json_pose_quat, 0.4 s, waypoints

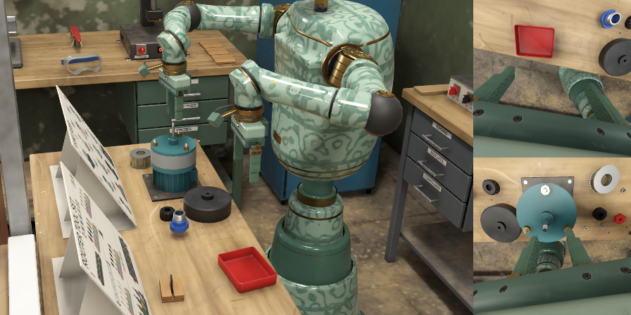R 450 -36 232, -1 0 -100, 22 -98 0, 41. L 372 383 263, 0 0 -100, 0 -100 0, 110. Base. Camera 822 1706 979, -27 -85 -45, -96 29 4
{"right": {"position": [0.450, -0.036, 0.232], "rotation": [0.001, 0.994, 0.110, -0.005], "gripper": 0.041}, "left": {"position": [0.372, 0.383, 0.263], "rotation": [0.002, -1.000, 0.000, 0.002], "gripper": 0.110}, "base": [0.000, 0.000, 0.000]}

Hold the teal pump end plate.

{"right": {"position": [0.458, -0.024, 0.192], "rotation": [0.000, 0.996, 0.093, 0.001]}, "left": {"position": [0.372, 0.382, 0.263]}}
